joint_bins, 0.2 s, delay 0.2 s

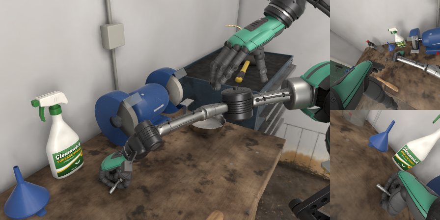R joints 94 9 -77 39 44 -72 60, 761 -139 875, 1 -1 -100, 90 -45 1, 1, tips 17 34 106, 19 56 107, 6 43 74, -10 40 66, -21 39 59. L joints 139 13 -76 83 -91 104 -110, 459 -44 1230, 0 -1 -100, -100 0 0, 96, tips 15 12 123, 21 -106 124, 4 -106 125, -13 -107 122, -28 -104 102. Torso joints 185. Camera 717 466 1444, -16 -87 -47, -98 18 -1

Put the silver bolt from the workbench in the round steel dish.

132 127 130 127 129 124 125 0 128 129 129 128 127 129 128 128 126 128 128 126 128 129 127 128 128 128 128 128 128 128 255 128 128 128 128 128 128 128 128 128 128 128 128 128 128 128 128
